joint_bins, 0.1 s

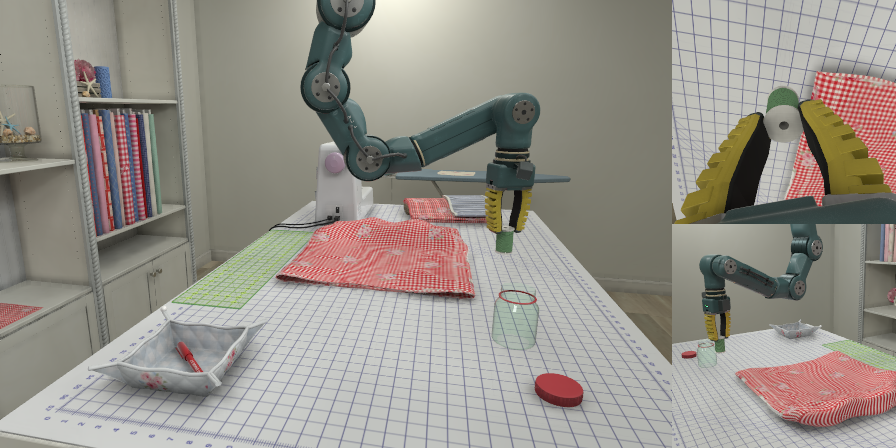R joints -16 -14 34 95 1 -115 -98, 331 35 156, 0 1 -100, -91 -41 -1, 27. Torso joints 539. Base. Camera 192 -935 392, -21 95 -24, 98 22 0

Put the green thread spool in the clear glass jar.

144 125 138 121 128 127 108 14 128 128 128 128
